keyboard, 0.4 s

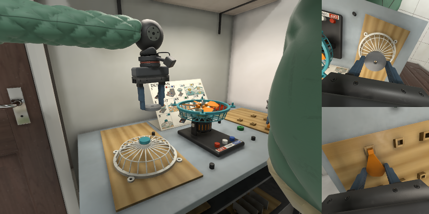R 580 313 735, -8 98 15, -48 -17 86, 50. L -33 121 486, 0 100 0, -86 0 -51, 58. Base. Camera 1139, -1 26 97, 100 3 0

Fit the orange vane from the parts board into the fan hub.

R> a1 r4 i1 l3 x6 L> x13
